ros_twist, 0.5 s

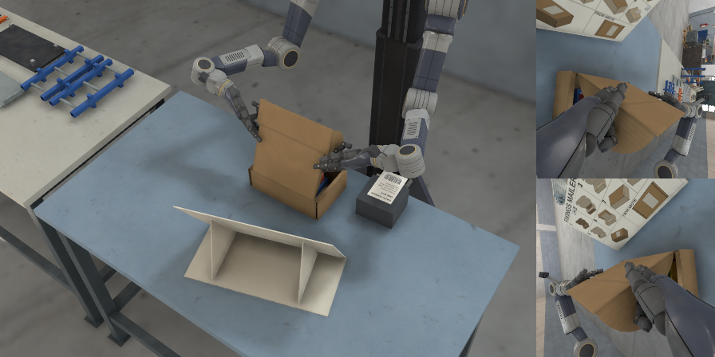R 515 -119 1103, -45 89 11, 59 38 -71, 0, tips 56 103 74, 28 144 97, 5 34 73, -18 147 96, -39 121 88. L 516 119 1102, -45 -89 11, -59 38 71, 0, tips 57 -103 74, 28 -144 97, 5 -35 73, -18 -147 96, -40 -123 86. Base. Camera 1564 763 2284, -51 -44 -74, -59 80 -7

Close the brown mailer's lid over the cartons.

right_twist: {linear: {x: -0.060, y: -0.005, z: -0.064}, angular: {x: 0.03, y: -0.30, z: 0.04}}
right_gripper: {position: 0.000}
right_thumb: {thumb_x: 0.000, thumb_y: 0.000, thumb_z: 0.000}
right_index: {index_x: 0.000, index_y: 0.000, index_z: 0.000}
right_middle: {middle_x: -0.002, middle_y: 0.010, middle_z: -0.006}
right_ring: {ring_x: 0.000, ring_y: 0.000, ring_z: 0.000}
right_little: {little_x: 0.000, little_y: 0.000, little_z: 0.000}
left_twist: {linear: {x: -0.061, y: 0.008, z: -0.063}, angular: {x: -0.03, y: -0.30, z: -0.05}}
left_gripper: {position: 0.000}
left_thumb: {thumb_x: 0.000, thumb_y: 0.000, thumb_z: 0.000}
left_index: {index_x: 0.000, index_y: 0.000, index_z: 0.000}
left_middle: {middle_x: 0.005, middle_y: -0.002, middle_z: -0.003}
left_ring: {ring_x: 0.001, ring_y: 0.000, ring_z: -0.002}
left_little: {little_x: 0.000, little_y: 0.000, little_z: 0.000}
cmd_vel: {linear: {x: 0.000, y: 0.000}, angular: {z: 0.000}}
